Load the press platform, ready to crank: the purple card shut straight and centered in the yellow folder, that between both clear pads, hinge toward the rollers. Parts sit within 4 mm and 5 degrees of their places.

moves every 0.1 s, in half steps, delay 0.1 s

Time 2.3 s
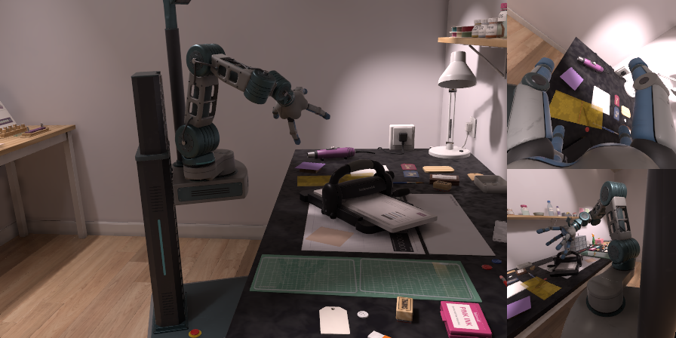C516 R536568655535550579592499460160t500407658i593500658m500593658r407500658e460515619

hold
B497500497
B491500489
B482500478
B472501467
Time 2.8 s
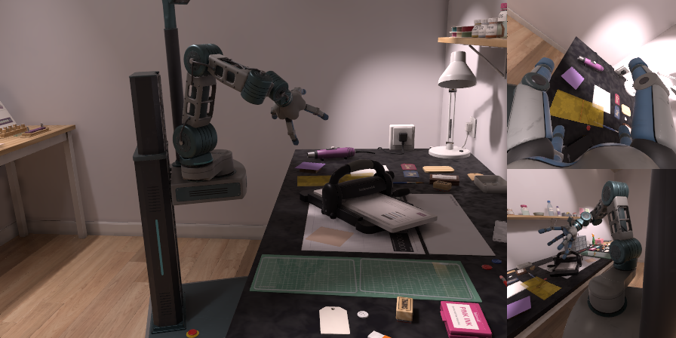C516 R532568651538550578590499457160t500407658i593500658m500593658r407500658e455515618

B464501457
B457502449
R499500498 B450503441
B443503434
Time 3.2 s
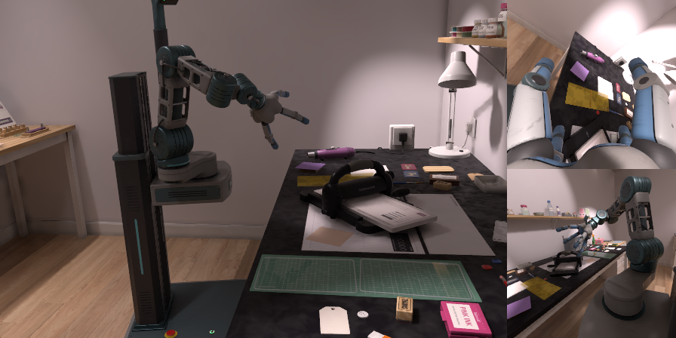C516 R510568636549550571583499444160t500407658i593500658m500593658r407500658e429515615

B439504430
B436504426
B433505423
B432505423
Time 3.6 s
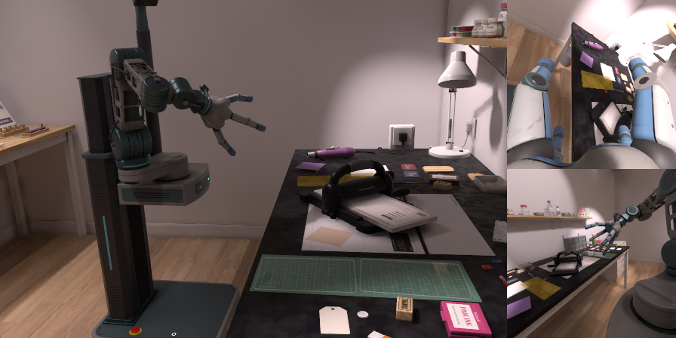C516 R473568620564550559568499427160t500407658i593500658m500593658r407500658e390515618

B433505423
B435505426
B438505429
B442504435
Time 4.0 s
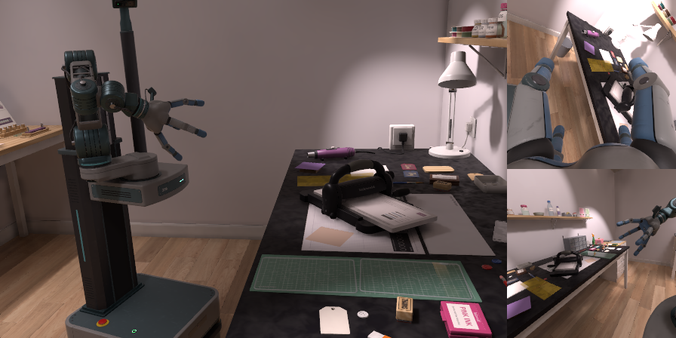C516 R433568613576550542549499413160t500407658i593500658m500593658r407500658e351515630

B448503442
B455503449
B462502456
B469502467
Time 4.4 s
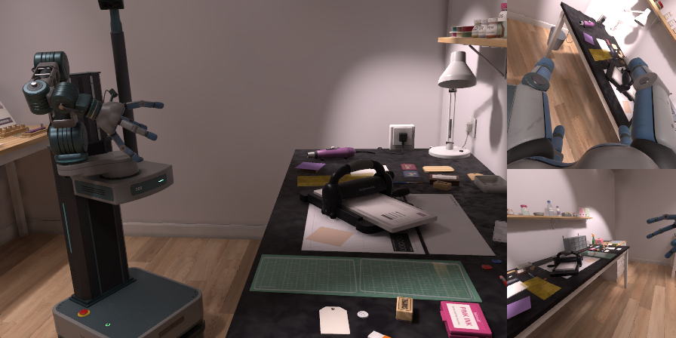C516 R404568614582550529534499406160t500407658i593500658m500593658r407500658e326515644

R503500500 B478501477
B488501487
B498501493
B509501488
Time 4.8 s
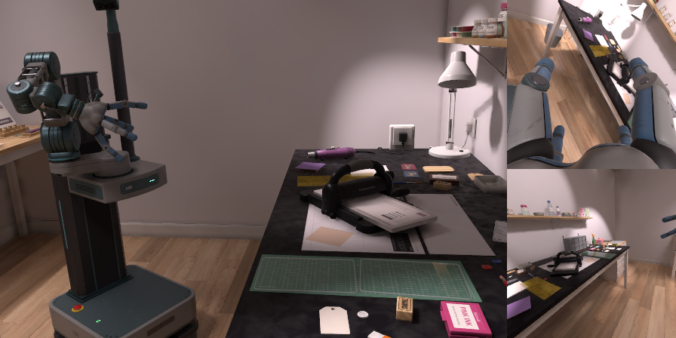C516 R396568615583550525530499404160t500407658i593500658m500593658r407500658e319515649

B521500474
B533499456
B544498443
B552497435
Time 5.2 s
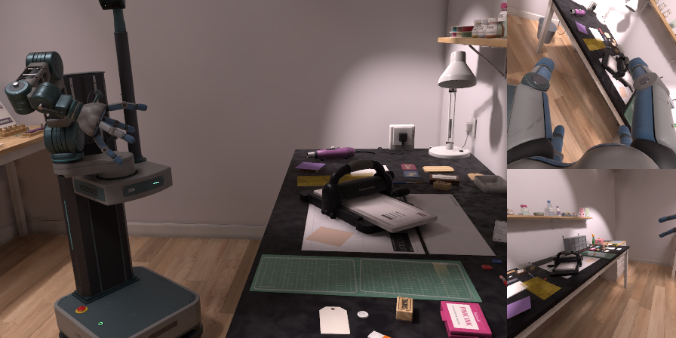C516 R397568602585550517520499402160t500407658i593500658m500593658r407500658e325515643

B558496429
R499500498 B562496425
B564495424
B563495424
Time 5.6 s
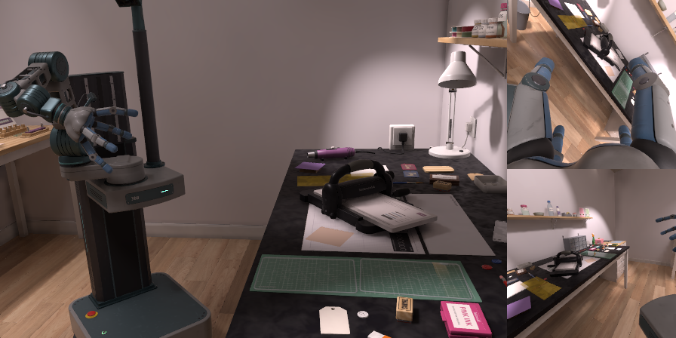C516 R396568577587550501501499400160t500407658i593500658m500593658r407500658e331515633

B560495429
B554496438
B546497448
B536498460
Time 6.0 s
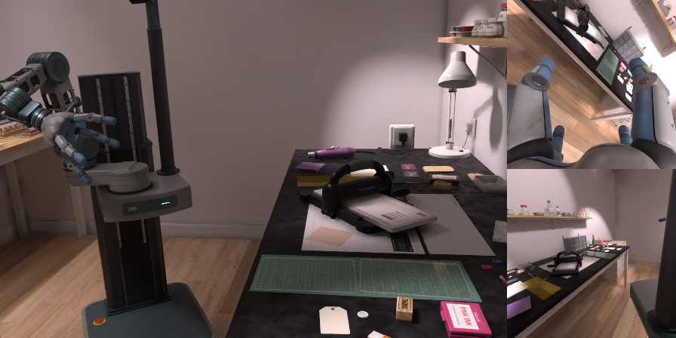C516 R388568548585550481479499402160t500407658i593500658m500593658r407500658e337515615

B525498473
B513499487
R503498503 B505499500
B504499510
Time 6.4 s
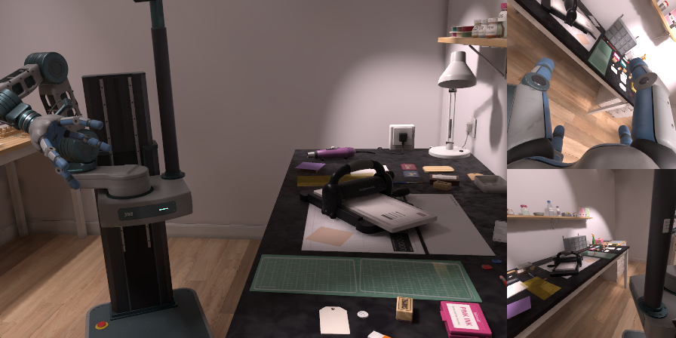C516 R385568542584550477474499403160t500407658i593500658m500593658r407500658e339515611

R502500499 B509499519
B514499529
B518500538
R503500500 B521500546
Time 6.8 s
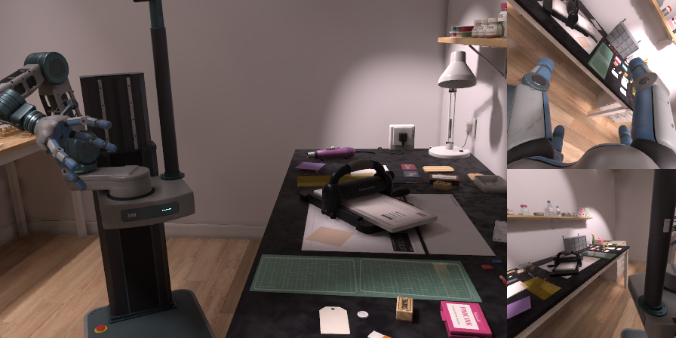C516 R394568537585550483481499402160t500407658i593500658m500593658r407500658e343515602

B525500553
B530501560
B533501569
B535502574
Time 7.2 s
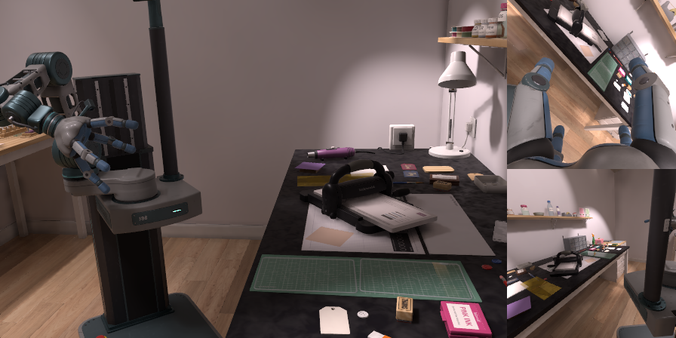C516 R416568528587550497498499400160t500407658i593500658m500593658r407500658e353515585

B537502579
B540503582
B541503585
B542504586
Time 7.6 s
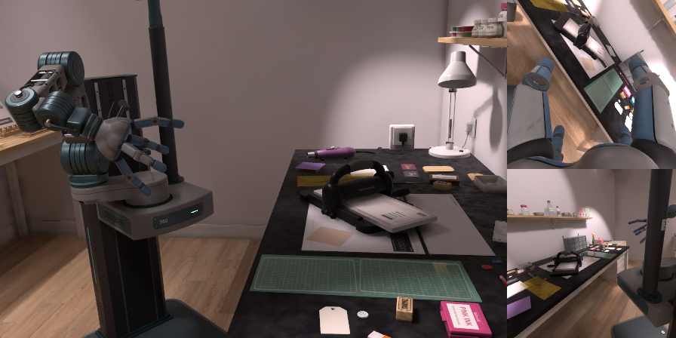C516 R446568523585550518521499402160t500407658i593500658m500593658r407500658e373515564

R501500502 B542504586
B542504584
B541504581
B539504578
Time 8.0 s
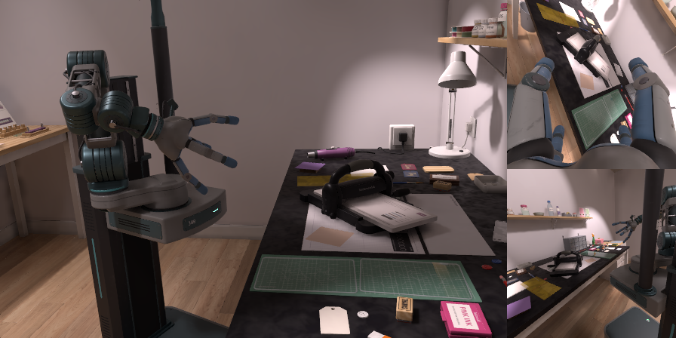C516 R480568526578550539545499411160t500407658i593500658m500593658r407500658e399515547

B538503574
B536503568
B533503563
B529503557
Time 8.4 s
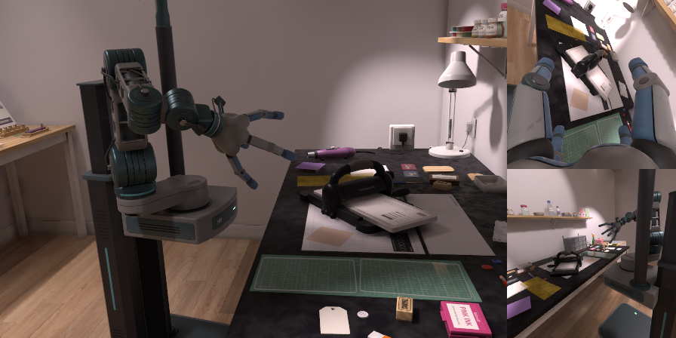C516 R508568535568550554563499422160t500407658i593500658m500593658r407500658e424515538

B526502548
B522502539
R499500498 B518502533
B514501526
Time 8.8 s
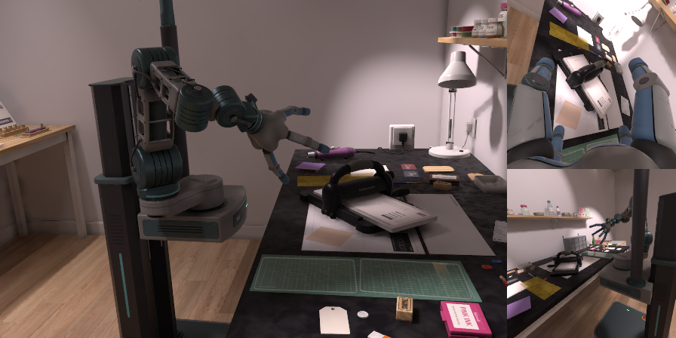C516 R522568543560550562572499431160t500407658i593500658m500593658r407500658e437515535

B509501517
R497498500 B504501508
R497498500
hold
